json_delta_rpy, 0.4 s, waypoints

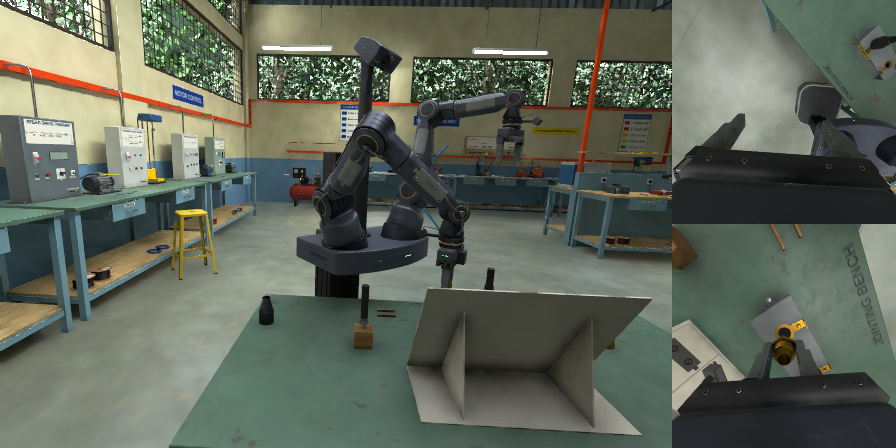R 433 -55 143, -1 0 -100, -40 91 1, 33. L 313 422 500, 0 0 -100, 0 -100 0, 110. Base. Camera 1034 -913 515, -79 59 -19, 59 80 3

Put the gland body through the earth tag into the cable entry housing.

{"right": {"position": {"x": -0.1, "y": 1.1, "z": -39.2}, "rotation": {"roll": 0.1, "pitch": -0.1, "yaw": 0.0}, "grip": 0.00}, "left": {"position": {"x": 0.1, "y": 0.2, "z": -0.1}}, "base": {"forward": 0.1, "left": 0.0, "turn_left": 0.0}}
